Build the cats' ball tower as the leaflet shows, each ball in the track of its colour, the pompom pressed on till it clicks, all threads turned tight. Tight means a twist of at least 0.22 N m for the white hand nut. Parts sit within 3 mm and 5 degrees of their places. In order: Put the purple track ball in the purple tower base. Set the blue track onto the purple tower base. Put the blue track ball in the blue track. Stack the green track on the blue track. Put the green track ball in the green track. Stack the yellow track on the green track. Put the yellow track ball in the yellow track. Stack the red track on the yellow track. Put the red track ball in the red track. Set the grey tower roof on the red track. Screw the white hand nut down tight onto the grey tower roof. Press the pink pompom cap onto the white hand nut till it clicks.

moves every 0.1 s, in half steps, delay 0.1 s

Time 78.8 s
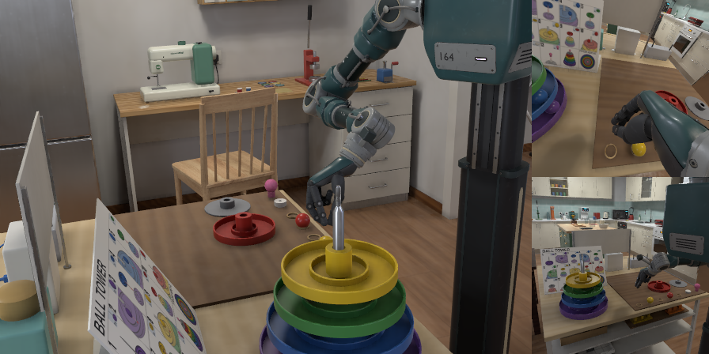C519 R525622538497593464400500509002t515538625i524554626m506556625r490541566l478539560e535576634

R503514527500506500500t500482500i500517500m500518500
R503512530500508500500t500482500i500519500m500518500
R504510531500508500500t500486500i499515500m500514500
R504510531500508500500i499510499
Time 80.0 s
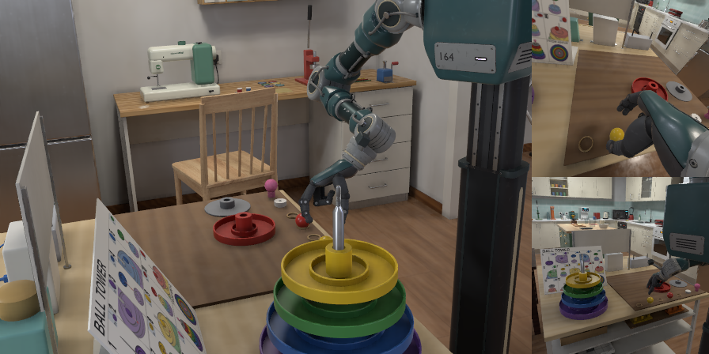C519 R526629556491593465403500524058t515510625i523584625m506584626r490541566l478539560e538568646

R504524517501506501500e503496506
R503524508
hold
hold
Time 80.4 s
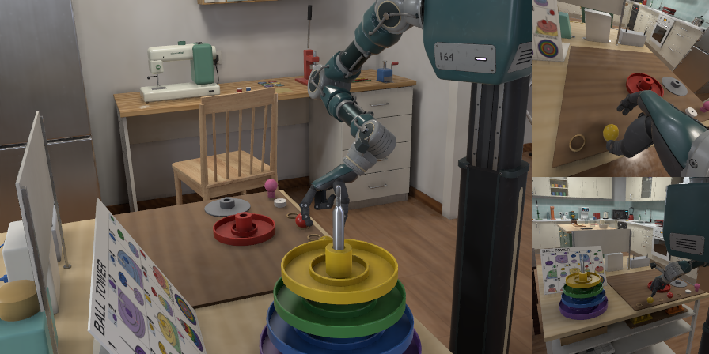C519 R526634560490593466404499527058t515510625i523584625m506584626r490541566l478539560e539568646

hold
R501526493500502497500t500504500i500496500m500496500
R502550486t500505500i500495500m500495500
R502554489i500495500m500495500
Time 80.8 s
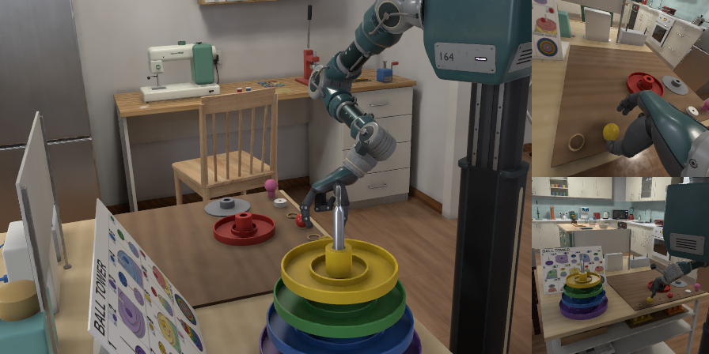C519 R526637559491593466404501528055t515512625i523582625m506582626r490541566l478539560e541571645

R503540494t500504500i500495500m500495500
R501524499t500504500i500495500m500495500
Rt500504500i500495500m500494500
Rt500504500i500495500m500494500
